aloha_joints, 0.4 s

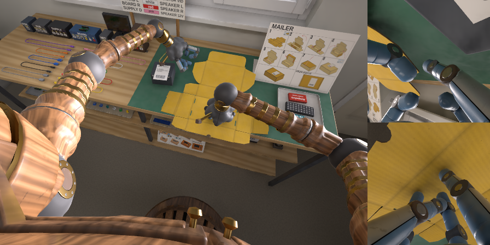R joints 34 56 -97 113 41 -94 77, 603 -16 792, 26 0 -96, 96 -1 26, 0, tips 0 27 161, 32 5 190, -1 35 190, -30 4 189. L joints 34 69 -85 50 103 -58 -78, 924 206 828, 25 -55 -80, -4 81 -58, 15, tips 0 0 179, 34 0 132, 0 -34 132, -34 0 132. Torso joints 314. Base. Camera 101 19 1543, 50 14 -86, 26 -97 0
[0.591, 1.210, -1.483, 0.872, 1.803, -1.018, -1.367, 0.08, 0.000, 0.000, 0.179, 0.034, 0.000, 0.132, 0.000, -0.034, 0.132, -0.034, 0.000, 0.132, 0.596, 0.981, -1.690, 1.965, 0.716, -1.635, 1.350, 0.00, 0.000, 0.027, 0.161, 0.032, 0.005, 0.190, -0.001, 0.035, 0.190, -0.030, 0.004, 0.189, 0.314, 0.000, 0.000, 0.000]

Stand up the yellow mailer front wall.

[0.573, 1.212, -1.499, 0.865, 1.781, -1.000, -1.298, 0.08, 0.000, 0.000, 0.179, 0.034, 0.000, 0.133, 0.000, -0.034, 0.133, -0.034, 0.000, 0.132, 0.594, 0.975, -1.696, 1.948, 0.715, -1.624, 1.346, 0.00, 0.000, 0.028, 0.160, 0.038, 0.004, 0.191, -0.001, 0.032, 0.190, -0.036, -0.001, 0.191, 0.313, 0.000, 0.000, 0.000]
